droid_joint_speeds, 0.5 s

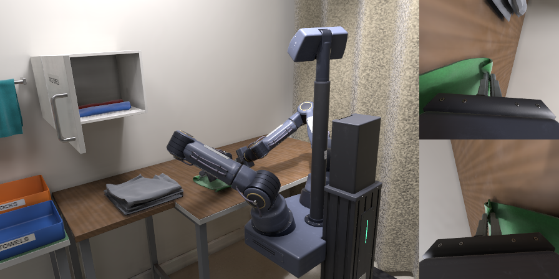R joints 25 54 48 117 -141 60 18, 580 -117 33, 84 1 -54, -54 -1 -84, 6. L joints 22 54 47 117 -140 63 20, 576 108 34, 84 2 -54, 54 1 84, 4. Torso joints 389. Base. Camera -684 951 665, 78 -56 -28, -59 -80 -6

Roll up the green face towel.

[-0.02, -0.06, 0.00, -0.02, 0.33, -0.10, -0.16, 0.94, -0.03, -0.04, 0.02, -0.01, 0.31, -0.06, -0.13, 0.95, 0.000, 0.000, 0.000, 0.000]
